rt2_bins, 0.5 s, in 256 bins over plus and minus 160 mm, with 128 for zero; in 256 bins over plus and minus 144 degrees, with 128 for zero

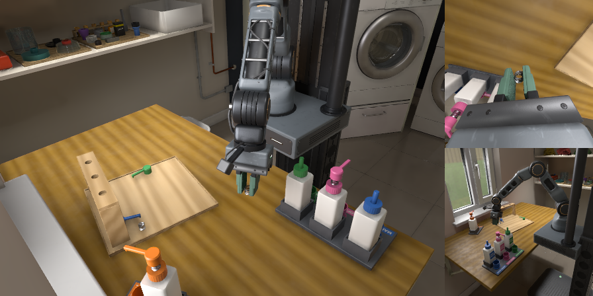R 468 289 172, 15 9 -98, 47 -88 -1, 17. Base. Camera 849 693 647, -51 -66 -55, -77 64 -5

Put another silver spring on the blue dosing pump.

0 61 209 155 129 126 147 214 128 128 128
